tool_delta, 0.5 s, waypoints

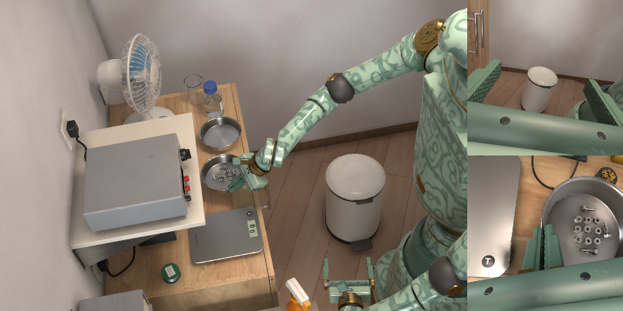R -170 1365 1057, -67 74 2, -36 -35 87, 2. L 153 1446 813, 7 10 99, 100 -5 -7, 110. Camera 1440, -9 75 65, 99 12 0

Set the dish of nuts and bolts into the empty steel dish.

R505528487497498502498 L500500500
